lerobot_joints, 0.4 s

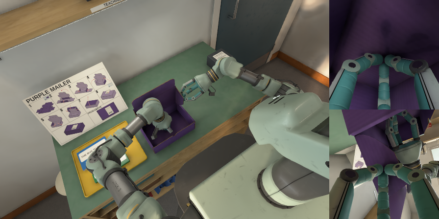R joints 35 44 -32 103 118 -72 -69, 511 -128 984, 22 86 -46, -57 50 66, 4, tips 0 -11 146, 8 5 146, -9 3 146. L joints 66 19 -84 92 96 -92 -16, 486 -1 839, 3 -20 -98, 44 88 -17, 5, tips 0 10 146, 10 -5 147, -9 -6 147. Torso joints 408. Base. Camera 51 164 1670, 54 -21 -82, -53 -84 -13
{"right_j1.pos": 34.9, "right_j2.pos": 43.8, "right_j3.pos": -31.6, "right_j4.pos": 102.9, "right_j5.pos": 118.2, "right_j6.pos": -72.0, "right_j7.pos": -68.9, "right_grip.pos": 3, "right_thumb_x.pos": 0.0, "right_thumb_y.pos": -11.0, "right_thumb_z.pos": 146.2, "right_index_x.pos": 8.4, "right_index_y.pos": 4.6, "right_index_z.pos": 146.1, "right_middle_x.pos": -9.3, "right_middle_y.pos": 3.3, "right_middle_z.pos": 146.0, "left_j1.pos": 65.8, "left_j2.pos": 18.6, "left_j3.pos": -84.1, "left_j4.pos": 92.1, "left_j5.pos": 95.8, "left_j6.pos": -91.9, "left_j7.pos": -16.3, "left_grip.pos": 4, "left_thumb_x.pos": 0.0, "left_thumb_y.pos": 9.9, "left_thumb_z.pos": 145.9, "left_index_x.pos": 9.9, "left_index_y.pos": -5.2, "left_index_z.pos": 146.8, "left_middle_x.pos": -9.2, "left_middle_y.pos": -5.6, "left_middle_z.pos": 146.5, "t1.pos": 408.3, "forward.pos": 0.0, "left.pos": 0.0, "turn_left.pos": 0.0}

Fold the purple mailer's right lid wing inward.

{"right_j1.pos": 27.2, "right_j2.pos": 37.1, "right_j3.pos": -30.6, "right_j4.pos": 115.4, "right_j5.pos": 83.8, "right_j6.pos": -57.3, "right_j7.pos": -48.6, "right_grip.pos": 5, "right_thumb_x.pos": 0.0, "right_thumb_y.pos": -11.1, "right_thumb_z.pos": 146.3, "right_index_x.pos": 9.5, "right_index_y.pos": 6.2, "right_index_z.pos": 147.0, "right_middle_x.pos": -9.7, "right_middle_y.pos": 6.2, "right_middle_z.pos": 147.1, "left_j1.pos": 64.8, "left_j2.pos": 18.4, "left_j3.pos": -84.1, "left_j4.pos": 91.2, "left_j5.pos": 95.1, "left_j6.pos": -91.1, "left_j7.pos": -17.3, "left_grip.pos": 10, "left_thumb_x.pos": 0.0, "left_thumb_y.pos": 23.3, "left_thumb_z.pos": 151.3, "left_index_x.pos": 9.8, "left_index_y.pos": -5.6, "left_index_z.pos": 146.3, "left_middle_x.pos": -9.7, "left_middle_y.pos": -6.0, "left_middle_z.pos": 147.1, "t1.pos": 407.9, "forward.pos": -0.1, "left.pos": -0.1, "turn_left.pos": 0.0}
